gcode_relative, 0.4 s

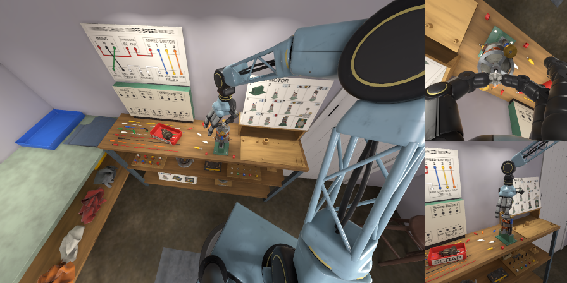R 508 479 214, 0 -1 -100, -81 58 0, 18, tips 0 -23 157, 30 94 176, 0 18 159, -30 95 176. Camera 14 242 806, 50 31 -81, 53 -85 0

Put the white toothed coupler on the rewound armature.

G91 G1 X-0.7 Y0.1 Z-2.1 A0.0 B0.0 C0.0 S2.9
